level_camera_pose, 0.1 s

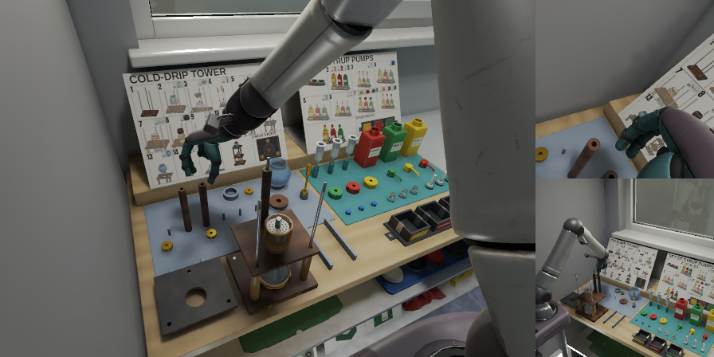R -129 408 515, -11 98 -13, -87 -3 50, 42, tips 15 19 124, 24 75 126, 6 75 126, -10 40 66, -22 39 59. Base. Camera 1383, 4 63 78, 100 -6 0
R468602379489598487413497550042t500500500i500500500m500500500r500500500l500500500 B500500500

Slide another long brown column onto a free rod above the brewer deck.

R468603379489599487413497549039t500502500i500497500m500498500l500499499
